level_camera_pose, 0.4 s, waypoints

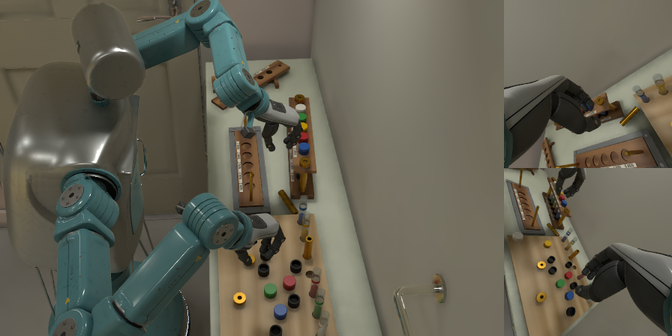R 13 864 612, 0 100 0, 80 0 60, 24, tips 15 27 124, 21 66 126, 4 67 126. L 70 868 922, -2 100 9, -95 1 -33, 25, tips 15 -27 125, 21 -66 125, 4 -66 125. Base. Camera 1066, 0 72 70, 100 0 0
R503716403500600500580500560024t500500500i500500500m500500500 L517717481498600509405501467025t500500500i500500500m500500500 B500500500

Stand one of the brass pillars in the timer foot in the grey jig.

L521729470498600510410503457024
